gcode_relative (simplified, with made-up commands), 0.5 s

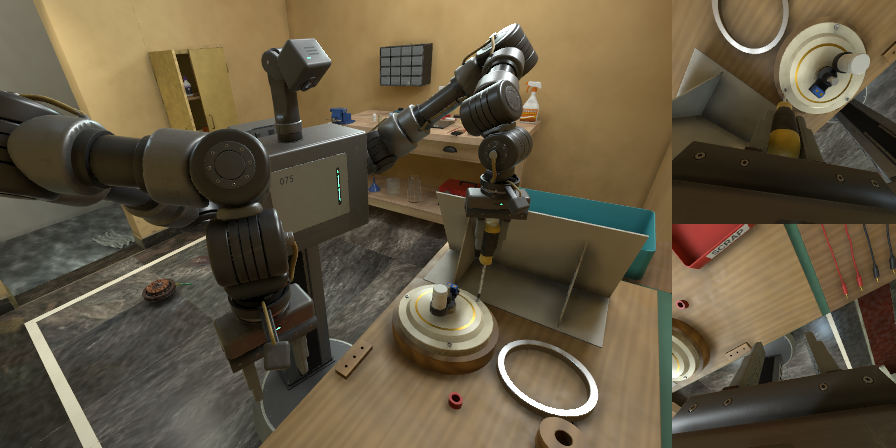R 490 -271 248, 0 0 -100, 0 -100 0, 56. L 463 239 236, 0 1 -100, -75 -66 0, 29. Base. Camera 787 -345 634, -75 46 -48, 56 83 -7

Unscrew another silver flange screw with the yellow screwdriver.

T2 G91 G1 X1.8 Y-2.1 Z-0.2 A0.0 B0.0 C-64.2 S0.0
